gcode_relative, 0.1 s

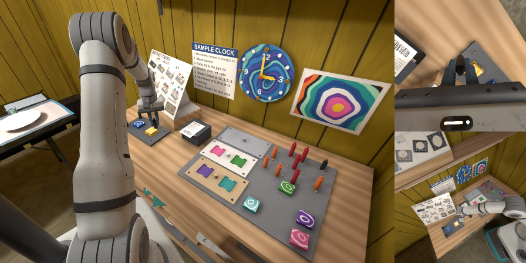R 379 500 143, 0 0 -100, -89 45 0, 16. Camera 114 -206 660, 46 63 -63, 79 -61 -4

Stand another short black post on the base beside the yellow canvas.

G91 G1 X-7.0 Y12.4 Z-10.8 A0.0 B0.0 C0.0 S0.0
